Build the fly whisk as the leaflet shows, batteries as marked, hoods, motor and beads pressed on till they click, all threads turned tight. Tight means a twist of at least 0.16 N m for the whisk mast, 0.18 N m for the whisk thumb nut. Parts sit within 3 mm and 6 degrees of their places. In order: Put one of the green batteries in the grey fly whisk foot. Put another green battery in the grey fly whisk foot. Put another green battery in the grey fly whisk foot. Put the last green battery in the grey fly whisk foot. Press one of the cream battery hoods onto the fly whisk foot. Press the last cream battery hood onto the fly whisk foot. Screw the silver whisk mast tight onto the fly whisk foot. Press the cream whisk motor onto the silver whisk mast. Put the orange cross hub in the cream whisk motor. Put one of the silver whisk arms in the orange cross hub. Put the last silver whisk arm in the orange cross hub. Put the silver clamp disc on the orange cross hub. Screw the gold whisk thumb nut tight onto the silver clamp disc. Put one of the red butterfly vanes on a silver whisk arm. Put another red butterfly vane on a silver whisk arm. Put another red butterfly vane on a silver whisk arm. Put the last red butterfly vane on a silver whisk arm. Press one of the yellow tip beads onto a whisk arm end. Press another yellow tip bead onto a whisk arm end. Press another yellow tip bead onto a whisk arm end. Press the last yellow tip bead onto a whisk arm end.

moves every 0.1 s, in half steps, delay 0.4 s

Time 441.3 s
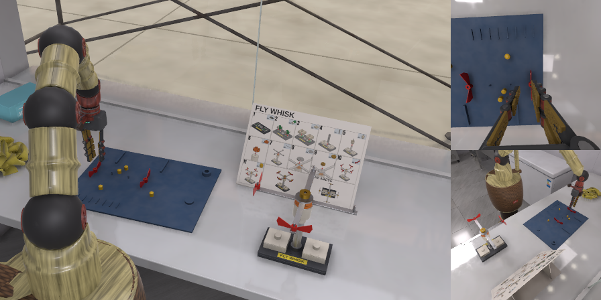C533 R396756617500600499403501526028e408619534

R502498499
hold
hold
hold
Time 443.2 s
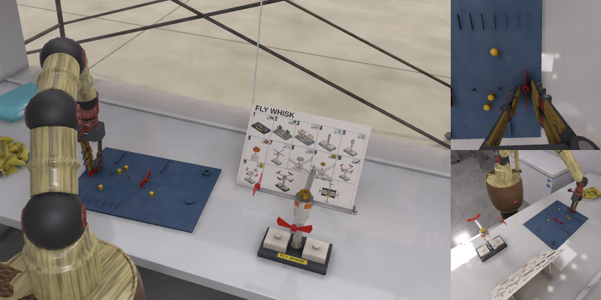C533 R394769618500600500403500525027e406628539

hold
hold
hold
hold
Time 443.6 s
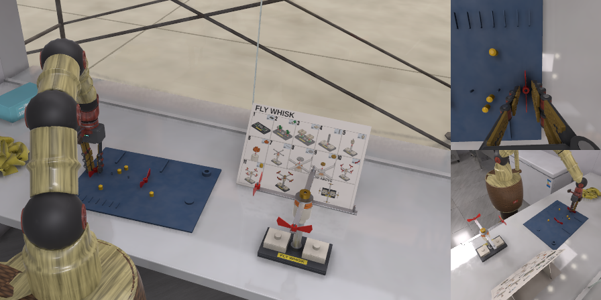C533 R394770618500600500403500525027e406629539

hold
hold
hold
hold
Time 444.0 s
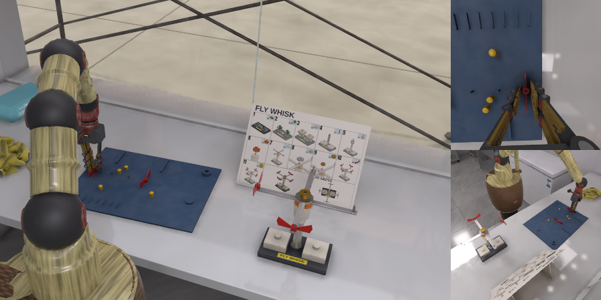C533 R394770618500600500403500526020e406629539

hold
hold
hold
R503476497502498500500
R512456495502496500500
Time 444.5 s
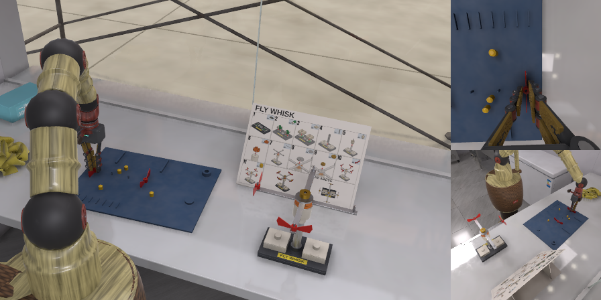C533 R394770618500600500403500526013e406629539

R541444483500490500500
R575448471498484500500
R597454466500480500500
R603458466500478500500
R604462464498476500500
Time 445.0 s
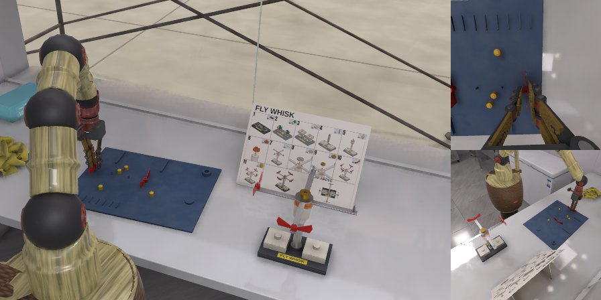C533 R395765618500600501403500524013e406626538

R604462464498476500500
R604464464499476498500
R604464464499476498500
R604462464499476498500
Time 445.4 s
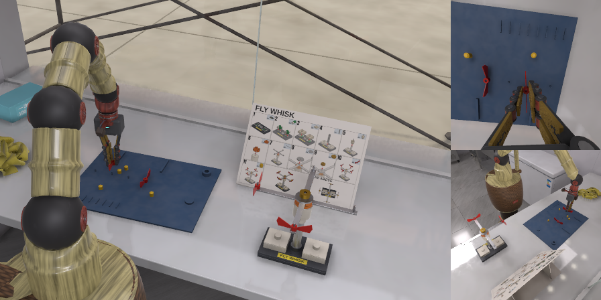C533 R415756611499600501400499509013e416616532

R605460466500476498500
R606462464500474498500
R604464464498476500500
R604464464498476500500
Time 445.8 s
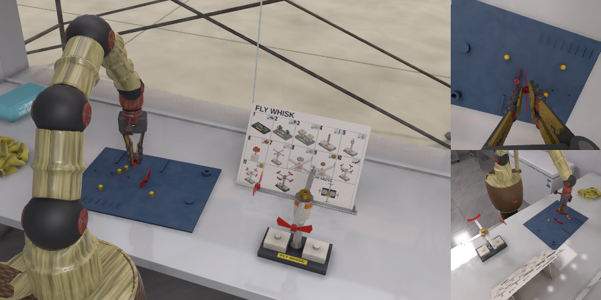C533 R437749604499600500400500491013e427609525

R604462464499476498500
R606462464500476498500
R604462464500476498500
R604464464500476500500
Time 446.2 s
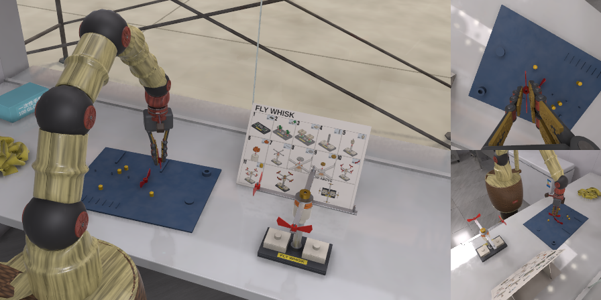C533 R459741597499600500404499474013e438603519

R605462466499476498500
R605462466499476498500
R603462466500476498500
R602462463500476500500
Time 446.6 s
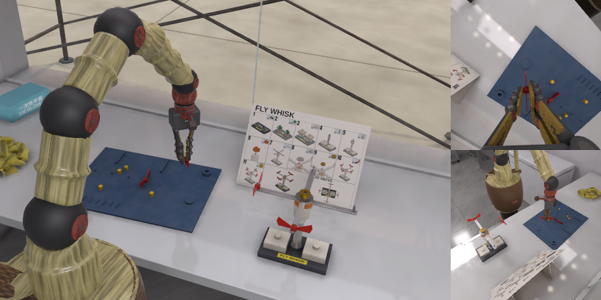C533 R481734590499600501410500457013e447600512

R604462464499476498500
R604464464499476498500
R601464465500476498500
R601462465500476500500
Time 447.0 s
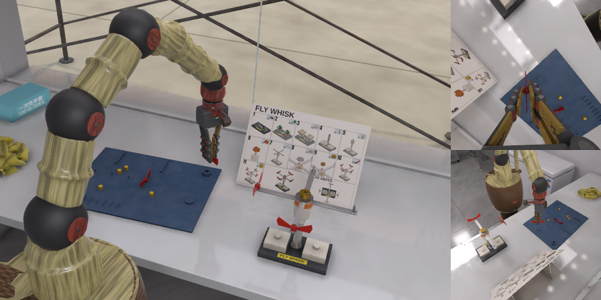C533 R502727583499600501419500442013e456598507

R601462465500476498500
R601462465499476498500
R601462465499476498500
R601462465500478498500
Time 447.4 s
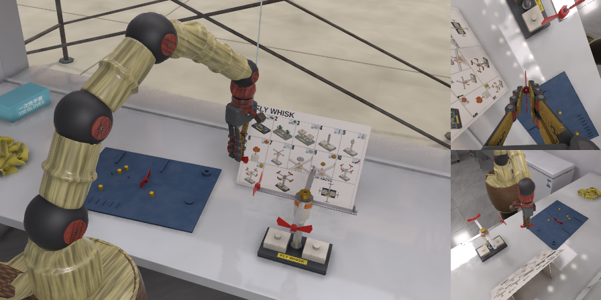C533 R524720576499600501430500428013e465599503

R599464465500478498500
R599464465500476498500
R599468465499476498500
R597480466500476498500
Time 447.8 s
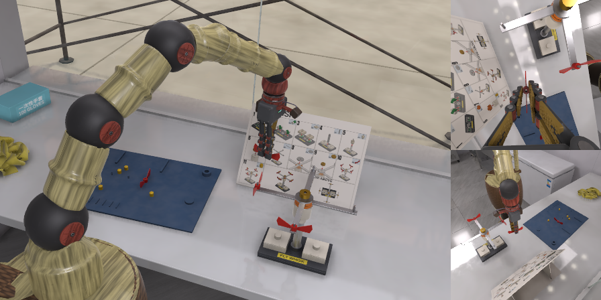C533 R547712569499600500444499417013e475602500

R588496470500478500500
R561510478500486498500
R532518487500492498500
R507514496
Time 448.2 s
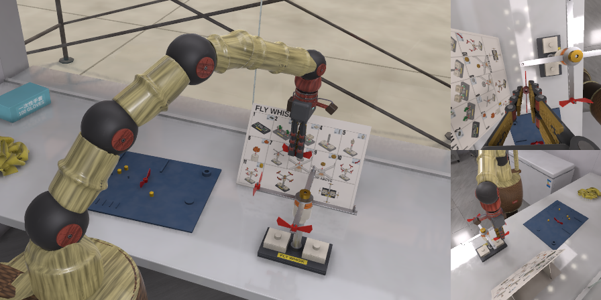C533 R568706561499600500459500409013e486608498

R498506500
hold
hold
R497498497
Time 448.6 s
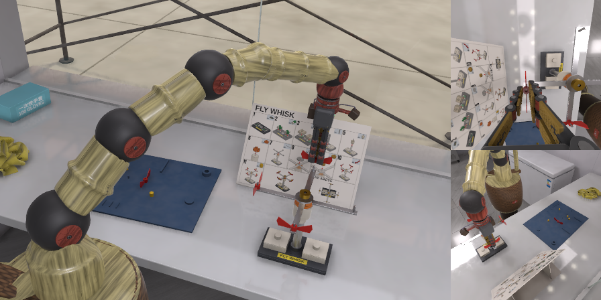C533 R580709558499600500469500405013e495616497

hold
hold
R494504499
R493510496500500498500
